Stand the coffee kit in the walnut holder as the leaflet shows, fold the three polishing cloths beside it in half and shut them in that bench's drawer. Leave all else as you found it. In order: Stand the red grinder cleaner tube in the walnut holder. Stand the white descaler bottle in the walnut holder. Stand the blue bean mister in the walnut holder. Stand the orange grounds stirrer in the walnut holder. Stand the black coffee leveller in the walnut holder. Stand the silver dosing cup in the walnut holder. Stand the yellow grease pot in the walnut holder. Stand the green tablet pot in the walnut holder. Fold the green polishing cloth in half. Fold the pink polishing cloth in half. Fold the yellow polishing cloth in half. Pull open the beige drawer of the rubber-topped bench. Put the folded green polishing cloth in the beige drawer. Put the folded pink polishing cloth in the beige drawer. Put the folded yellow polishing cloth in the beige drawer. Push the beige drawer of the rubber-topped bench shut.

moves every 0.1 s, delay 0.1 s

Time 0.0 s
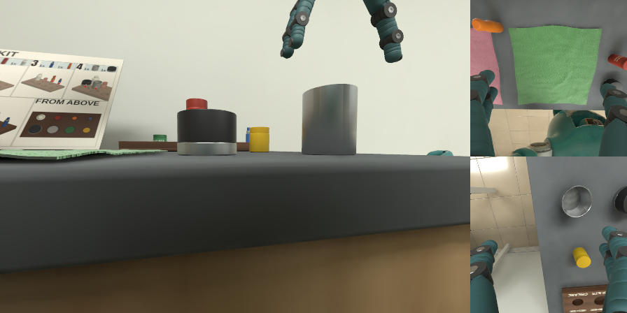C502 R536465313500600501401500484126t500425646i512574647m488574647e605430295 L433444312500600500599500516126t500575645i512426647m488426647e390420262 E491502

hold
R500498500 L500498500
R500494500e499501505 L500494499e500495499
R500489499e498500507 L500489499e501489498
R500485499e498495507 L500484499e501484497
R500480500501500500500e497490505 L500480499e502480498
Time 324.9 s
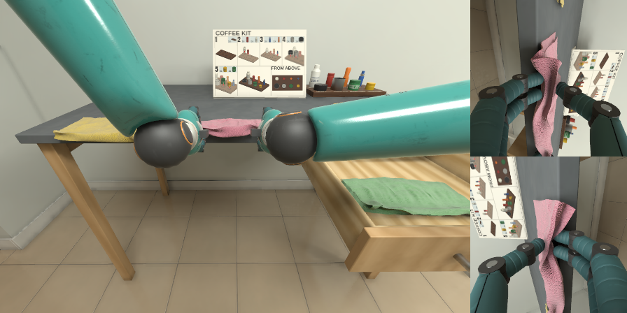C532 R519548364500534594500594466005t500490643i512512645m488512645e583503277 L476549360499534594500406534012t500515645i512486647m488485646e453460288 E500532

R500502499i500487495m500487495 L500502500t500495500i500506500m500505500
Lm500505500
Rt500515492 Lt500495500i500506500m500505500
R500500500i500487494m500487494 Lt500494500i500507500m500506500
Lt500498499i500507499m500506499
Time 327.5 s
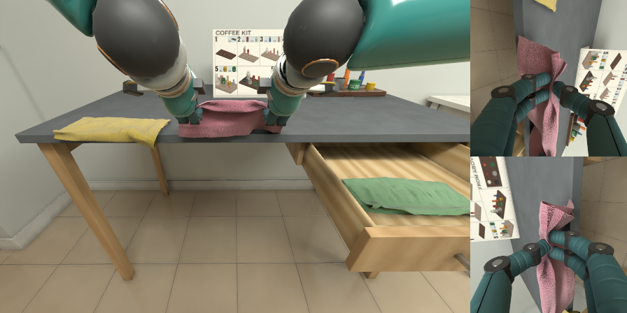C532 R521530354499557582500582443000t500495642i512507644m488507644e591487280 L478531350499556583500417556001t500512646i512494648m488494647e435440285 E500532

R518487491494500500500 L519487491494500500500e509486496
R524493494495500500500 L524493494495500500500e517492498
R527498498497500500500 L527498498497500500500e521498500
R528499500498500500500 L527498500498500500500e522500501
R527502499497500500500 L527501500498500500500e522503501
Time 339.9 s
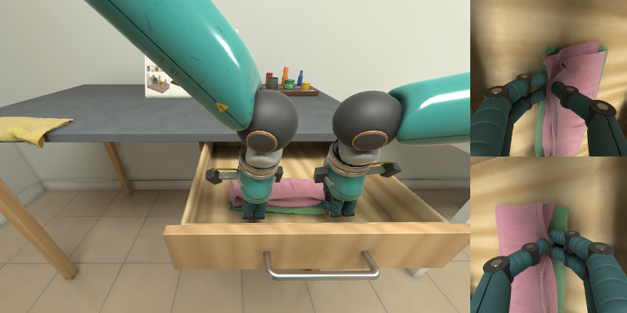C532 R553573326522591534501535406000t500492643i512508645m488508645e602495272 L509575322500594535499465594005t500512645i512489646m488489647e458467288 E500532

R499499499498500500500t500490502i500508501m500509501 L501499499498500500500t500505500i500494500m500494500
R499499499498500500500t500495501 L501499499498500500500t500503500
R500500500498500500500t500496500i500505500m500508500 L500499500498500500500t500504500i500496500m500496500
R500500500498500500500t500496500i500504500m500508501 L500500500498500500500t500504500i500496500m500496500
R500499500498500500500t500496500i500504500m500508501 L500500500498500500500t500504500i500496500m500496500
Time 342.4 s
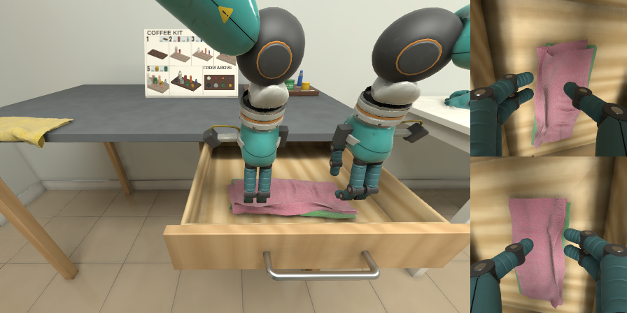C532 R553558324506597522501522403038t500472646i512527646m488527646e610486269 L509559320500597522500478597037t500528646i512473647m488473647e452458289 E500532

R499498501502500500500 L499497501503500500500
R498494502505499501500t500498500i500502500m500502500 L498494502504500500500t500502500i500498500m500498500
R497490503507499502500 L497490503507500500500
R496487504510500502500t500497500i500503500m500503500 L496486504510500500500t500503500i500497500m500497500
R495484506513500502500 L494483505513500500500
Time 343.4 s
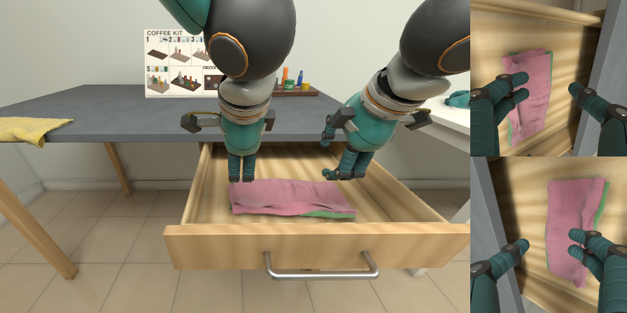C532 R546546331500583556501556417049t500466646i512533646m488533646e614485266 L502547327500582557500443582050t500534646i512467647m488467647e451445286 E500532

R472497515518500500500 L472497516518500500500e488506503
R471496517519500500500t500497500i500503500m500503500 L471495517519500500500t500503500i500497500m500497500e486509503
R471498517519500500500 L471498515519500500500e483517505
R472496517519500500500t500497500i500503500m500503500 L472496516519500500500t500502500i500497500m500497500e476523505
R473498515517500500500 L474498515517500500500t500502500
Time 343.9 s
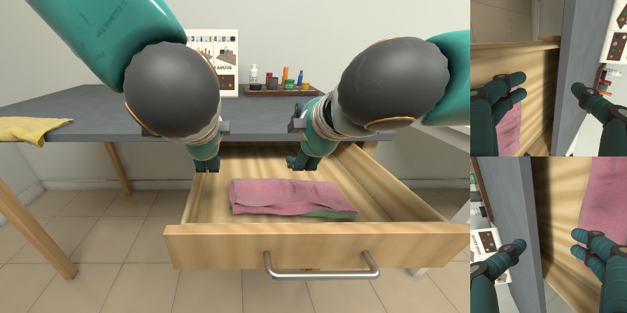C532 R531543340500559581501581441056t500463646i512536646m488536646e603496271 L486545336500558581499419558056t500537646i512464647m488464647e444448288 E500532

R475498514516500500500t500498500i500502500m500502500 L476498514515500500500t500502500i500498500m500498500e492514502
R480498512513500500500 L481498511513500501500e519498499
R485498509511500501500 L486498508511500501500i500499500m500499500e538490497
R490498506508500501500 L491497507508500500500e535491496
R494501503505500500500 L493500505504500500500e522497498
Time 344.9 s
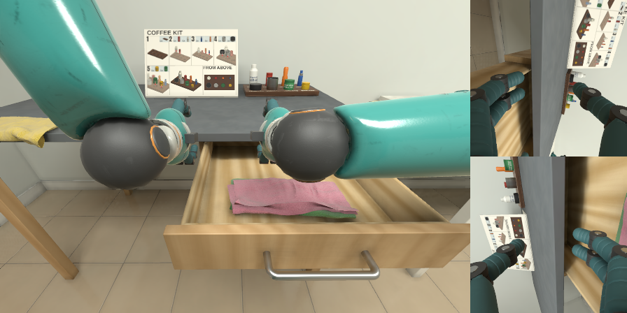C532 R518541348499534594500594466060t500461646i512538646m488538646e589506274 L474543344499534594500406534060t500539645i512462647m488462647e452451288 E500532

hold
B500501500
B500502500
B500504500
B500507500
B500510500
B500512500
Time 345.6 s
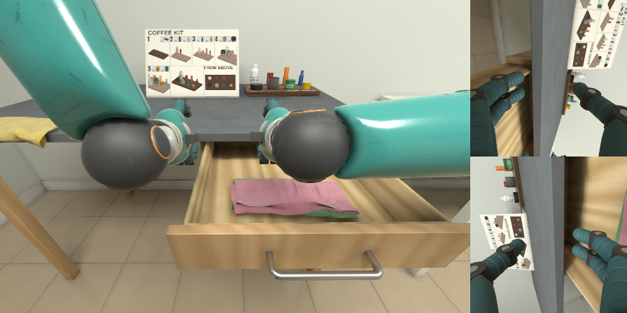C532 R518542347499534594500594466060t500461646i512538646m488538646e589506274 L474543343499534594500406534060t500539645i512462647m488462647e452451288 E500532

B500514500
B500516500
B500518500
B500520500
B500522500
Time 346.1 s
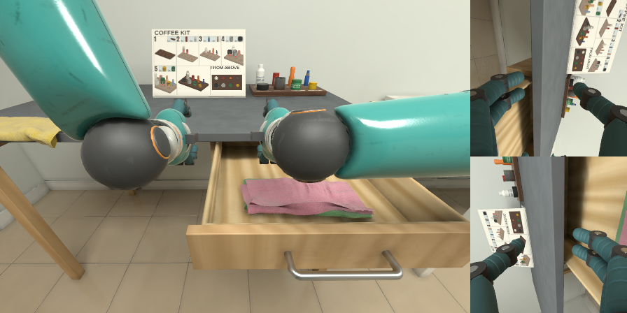C532 R518542348499534594500594466060t500461646i512538646m488538646e589506274 L474543343499534594500406534060t500539645i512462647m488462647e452451288 E500532

B500524500
B500526500
B500528500
B500529500
B500531500
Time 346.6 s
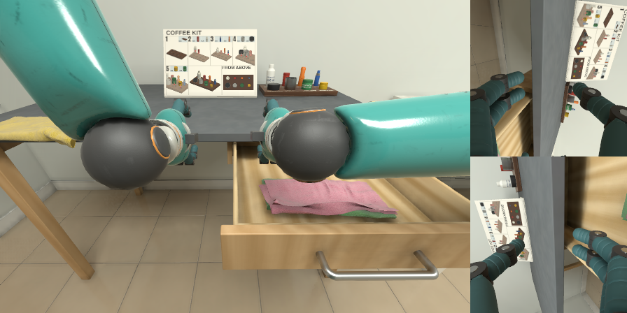C532 R518542348499534594500594466060t500461646i512538646m488538646e589506274 L474543343499534594500406534060t500539645i512462647m488462647e452451288 E500532

B500533500
B500534499
B500535499
B501536500
B501537500
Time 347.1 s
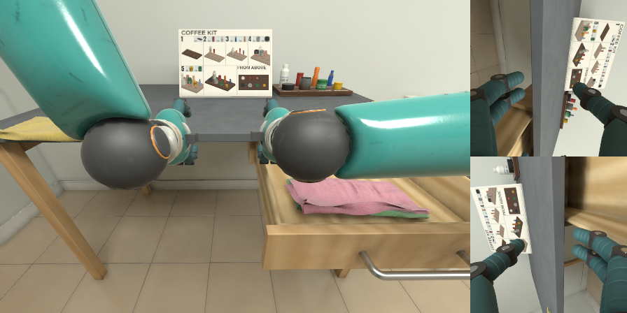C532 R518541348499534594500594466060t500461646i512538646m488538646e589506274 L474543344499534594500406534060t500539645i512462647m488462647e452451288 E500532

B500538500
B500538500
B500539500
B500540500
B500541500
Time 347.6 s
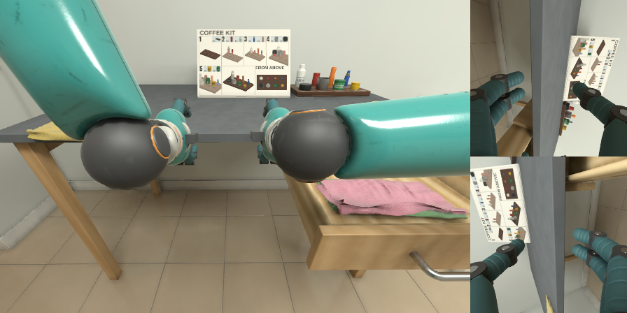C532 R518541348499534594500594466060t500461646i512538646m488538646e589506274 L474543344499534594500406534060t500539645i512462647m488462647e452451288 E500532

B500541500
B500540500
B500540500
B500540500
B500540500
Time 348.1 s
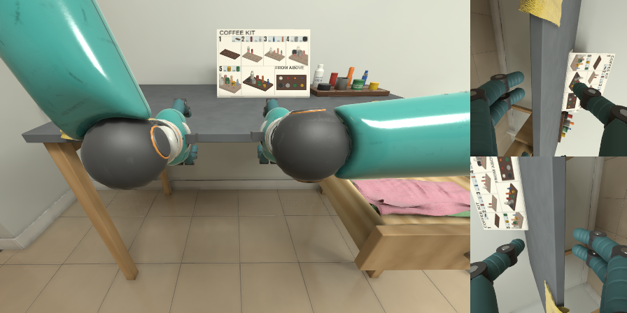C532 R518541348499534594500594466060t500461646i512538646m488538646e589506274 L474543344499534594500406534060t500539645i512462647m488462647e452451288 E500532

B500539500
B500539499
B500538499
B500537500
B500536500
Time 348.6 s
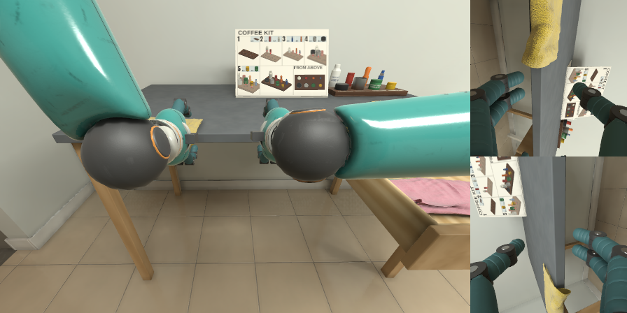C532 R518542348499534594500594466060t500461646i512538646m488538646e589506274 L474543344499534594500406534060t500539645i512462647m488462647e452451288 E500532

B500535500
B500534500
B500532500
B500531500
B500529500
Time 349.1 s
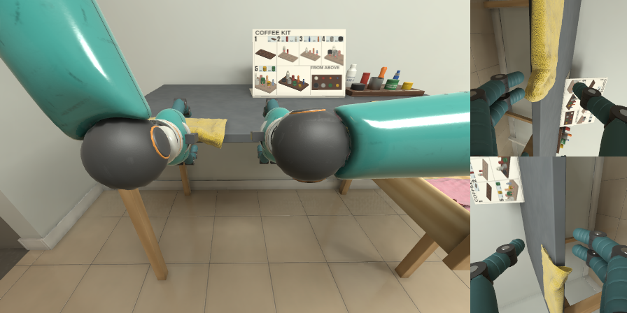C532 R518541348499534594500594466060t500461646i512538646m488538646e589506274 L474543344499534594500406534060t500539645i512462647m488462647e452451288 E500532

B500528500
B501526500
B501524500
B500522500
B500520500
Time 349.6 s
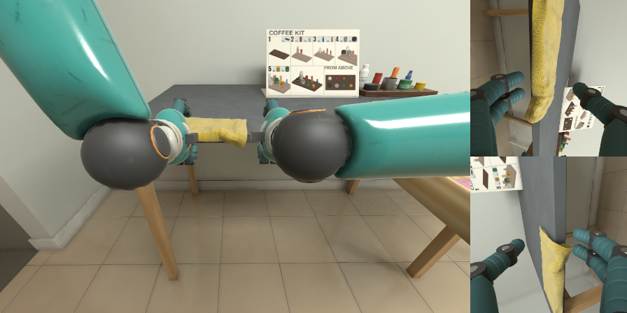C532 R518541348499534594500594466060t500461646i512538646m488538646e589506274 L474543344499534594500406534060t500539645i512462647m488462647e453451288 E500532

B500517500
B500515500
L501500500 B500513500
B500511500
B500509500
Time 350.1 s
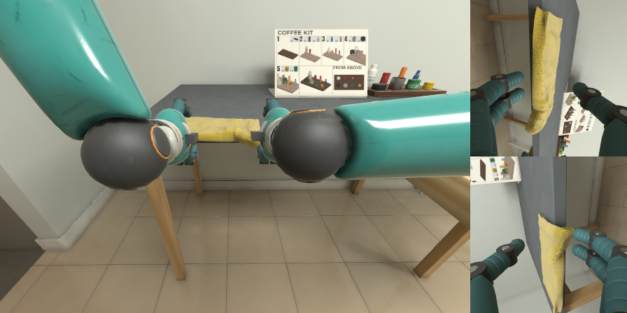C532 R518542347499534594500594466060t500461646i512538646m488538646e589506274 L474543343499534594500406534060t500539645i512462647m488462647e452451288 E500532

B500507500
B500505500
hold
hold
hold
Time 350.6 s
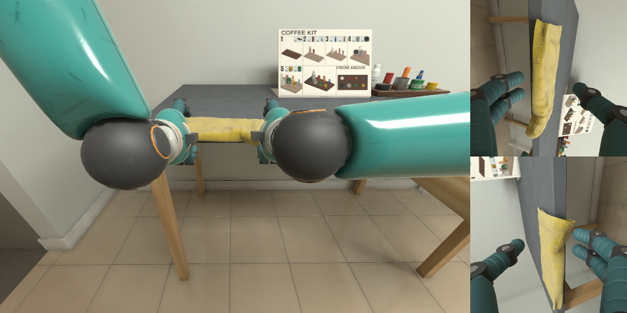C532 R518541347499534594500594466060t500461646i512538646m488538646e589506274 L474543343499534594500406534060t500539645i512462647m488462647e453451288 E500532

R498503502t500499500i500501500m500501500 L498502502500499500500t500501500i500499500m500499500
R495506505t500498500i500502500m500502500 L495505505500498500500i500498500e493507502
R493510508 L492508508500498500500t500501500
R492513510m500502500 L490509510500497500500t500502500m500498500
R490515511i500501500 L489510512500496500500e490513503
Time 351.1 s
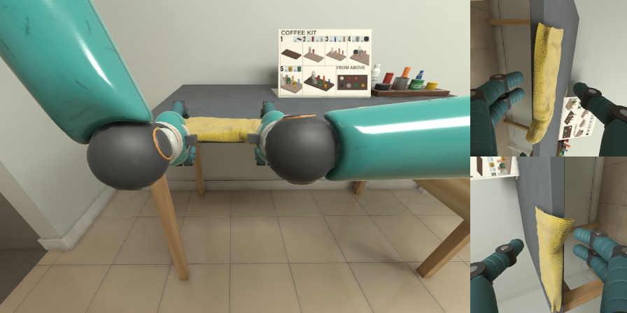C532 R516544350499534594500594466063t500459646i512539646m488539646e587507274 L472545345497534594499406534062t500540645i512461647m488461647e450454288 E500532

R489516512t500499500i500501500 L488511513500496500500i500499500e488515503
R489514511 L488511511500496500500e491514502
R491511510 L491509509500497500500e492511501
R495509507 L494506507500498500500e493509501
R496507504 L495505504
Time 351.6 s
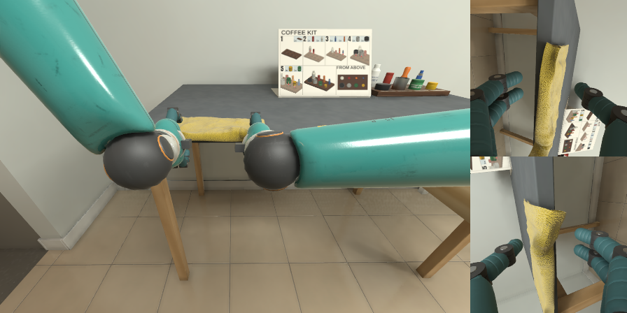C532 R511551355499534594500594466065t500458646i512540646m488540646e579510275 L467550351490534593497406534065t500542645i512460647m488460647e446460289 E500532

L498502502
hold
hold
hold
R500501505 L500500503
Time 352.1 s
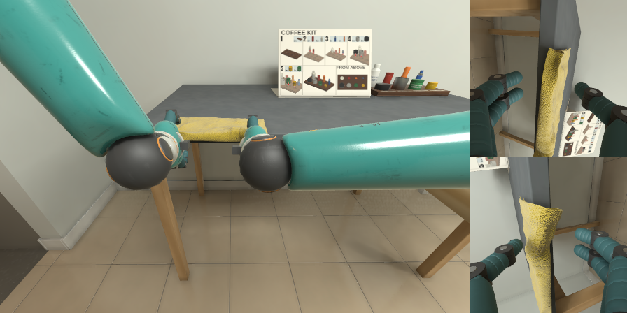C532 R510553357499534594500594466065t500458646i512540646m488540646e577511275 L465551353490534593496406534065t500542645i512460647m488460647e444462290 E500532

R501501511 L500500507t500499500
R500500515 L501500511
R501501516t500501500m500499500 L501500512i500501500m500501500
R501502515 L502500512
R501502512t500504500i500496500m500496500 L502499512t500497500i500504500m500504500
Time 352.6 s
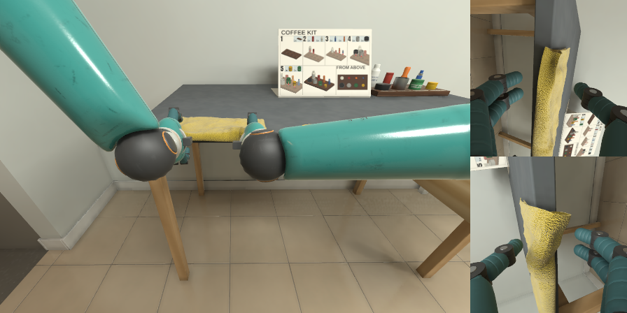C532 R510554363499534594500594466064t500459646i512540646m488540646e575510276 L466552357490534593496406534064t500541645i512460647m488460647e444463290 E500532

R500503507t500506499i500495500m500495500 L501497510t500494500i500504500m500504500
R500505502t500503500i500497500m500497500 L500496507t500497500e495501500
R500506499m500499500 L500495504500499500500t500496500i500503500m500504500e494500500
R500506498t500509499i500493499m500493499 L500496502t500488498i500510499m500510499e497498500
Rt500503500i500497500m500497500 Lt500496500i500503500m500503500
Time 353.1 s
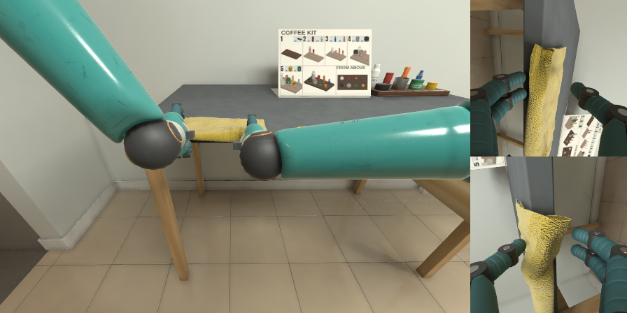C532 R510556366499534594500594466056t500463645i512537646m488536646e572510276 L466550361489534593496406534055t500537646i512464647m488464647e443463290 E500532

Rt500507499i500495500m500495500 L500499500t500502500i500499500m500499500
Rt500500501i500500501m500500501
Li500498500
Ri500500501m500500501 Lt500499500i500502500m500501500
Rt500502500i500499500m500499500 L500499500t500497500m500503500
R500500499t500504500i500497500m500497500 L500498499t500499500i500501500m500501500
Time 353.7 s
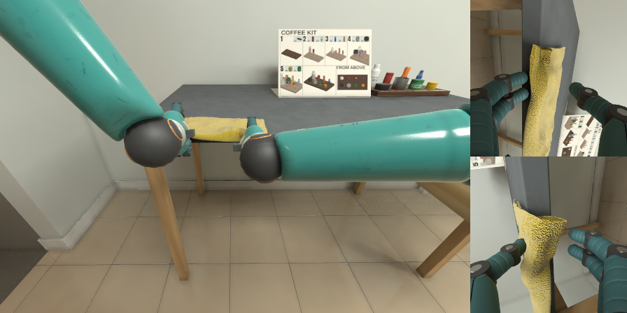C532 R510556365499534594500594466050t500465646i512533647m488532647e572510276 L466549361489534593496406534051t500534645i512466646m488466646e443463290 E500532

R500499499t500503499m500498499 L500497499t500497500i500502500m500502500
R500497498t500510497i500492498m500493498 L500497499t500490498i500508499m500508499
R500495498t500506500i500494500m500495500 L500497500t500496500i500505500m500505500
R500495498t500507500i500495500m500494500 L500497500t500494499i500505499m500505499
R500496498t500506501i500496501m500497501 L500497499t500501501i500500501m500501500
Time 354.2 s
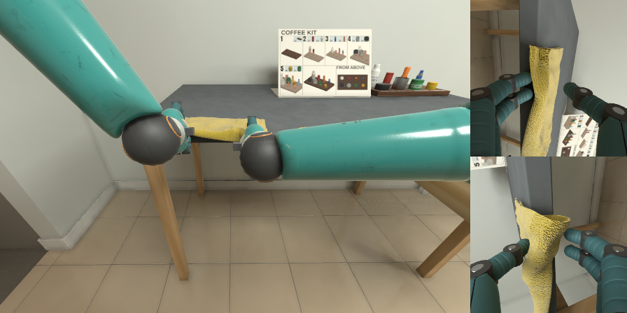C532 R510555364499534594500594466038t500471645i512526646m488527646e573510276 L466548361489534593496406534037t500527644i512473646m488473646e442461290 E500532

R500495498t500507500i500493500m500494500 L500497499t500498500i500502500m500502500
R500495498i500495500m500494500 L500498499t500491498i500508499m500508499
R500496498t500506500i500494500 L500498499t500498501i500504501m500503501
R500497499t500505500i500495500m500496500 Lt500493499i500506499m500505499
Rt500502500i500499500m500498500 Lt500503502i500499501m500499501
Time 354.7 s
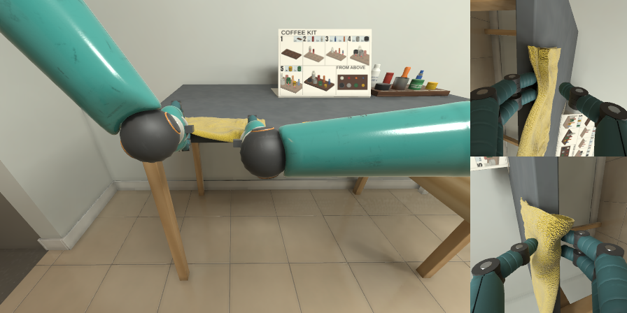C532 R510553363499534594500594466022t500480646i512519647m488519646e575509276 L466547360489534593496406534026t500521644i512478646m488478646e442460290 E500532

Rt500510496i500493497m500493498 Lt500503501
Rt500517493i500486495m500487496
Rt500517492i500486495m500487495 Li500499500
Rt500513494i500492497m500492497 L500500500
Rt500508498i500497500m500498500
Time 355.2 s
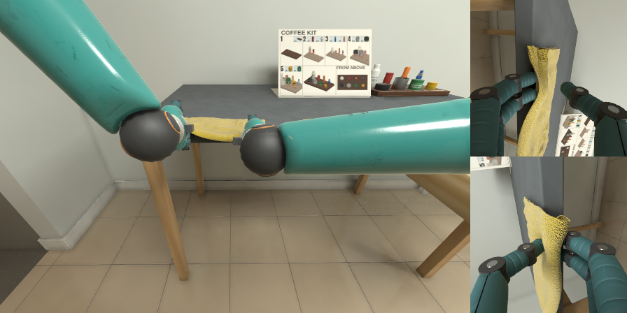C532 R510552364499534594500594466001t500489643i512507643m488508643e575509277 L466546361489534593496406534029t500524646i512477647m488478647e442460290 E500532

Rt500504499i500500501m500501501
Rt500502500i500501501m500503502
Rt500501500i500501501
Rt500500501i500502501m500503502
hold
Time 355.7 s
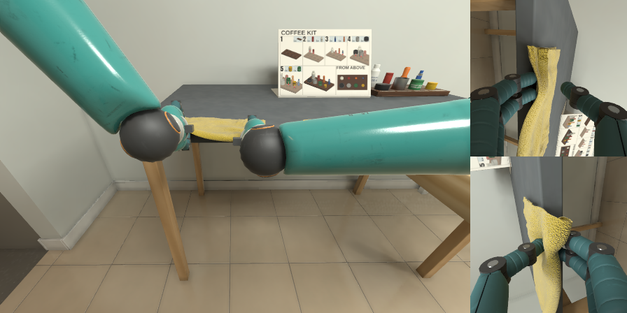C532 R510552363499534594500594466004t500489644i512509645m488510645e575509277 L466547360489534593496406534029t500524646i512477647m488478647e442460290 E500532

Rm500502501
hold
Rt500500501i500501500 Lt500498500i500502500m500502500
R500501501t500499500i500502500m500501500 L500502500t500493498i500505499m500505499
R500500501t500499501i500502501 L500503500t500499500i500501500m500501500
R500498501t500499501 L500503499t500492497i500506498m500507498
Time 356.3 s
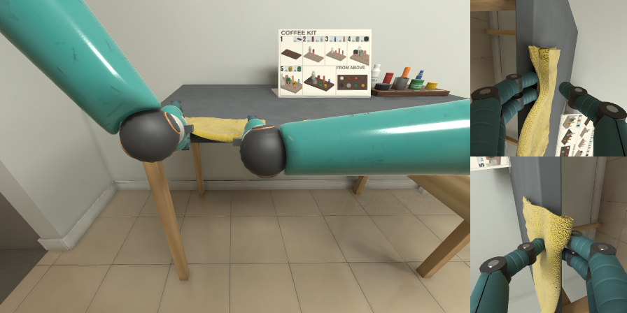C532 R510552363499534594500594466007t500487645i512512646m488512646e575509277 L466547360489534593496406534023t500520645i512480646m488480646e442460290 E500532

Rt500501500i500499500m500499500 L500502499t500499501i500502500m500503500
R501497500t500506497i500495498m500495498 L500503499t500497501i500504501m500504501
R501497499t500511495i500491497m500491497 L500503499t500499502m500503501
R500497499t500513494i500490496m500490496 L500503499t500496500i500504500m500504500
R499498499t500516492i500488495m500488495 L500503499t500495500i500506500m500505500
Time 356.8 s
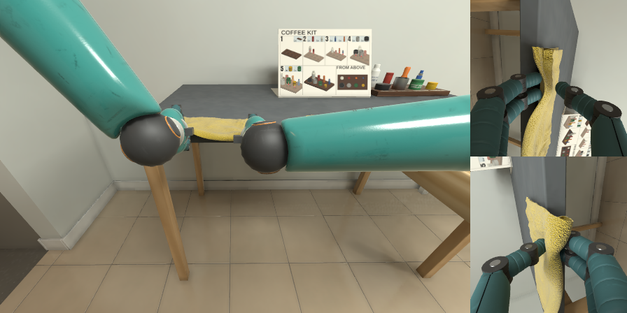C532 R511550363499534594500594466000t500492643i512509645m488509645e576508277 L466548360489534593496406534016t500517645i512483647m488484647e442461290 E500532

R500498500t500518491i500486494m500486494 L500503499t500496499i500503499m500503499
R500498500t500518490 L500502499t500491496i500507497m500507497
R500498499m500485493 L500502499t500496500i500505500m500505500
Rt500518490i500486493 Li500503501m500503501
L501501500t500500502i500502501m500502501
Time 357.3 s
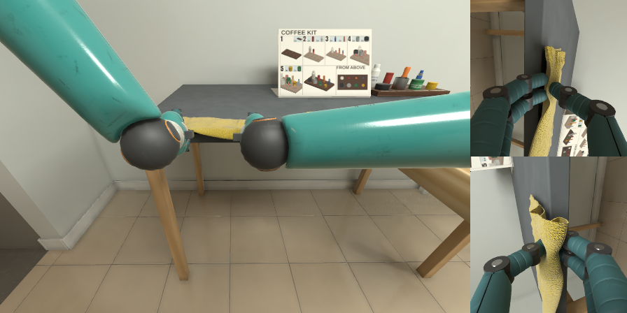C532 R510549363499534594500594466000t500494643i512507645m488507645e576508277 L466549359489534593496406534000t500509644i512491646m488492646e442462290 E500532

Lt500497501i500504500m500504500
R500500500 L500501500t500496500i500505500m500505500
Lt500495500i500505500m500505500
Li500506499m500506499
R500499500 L500499500t500495498i500504498m500504498
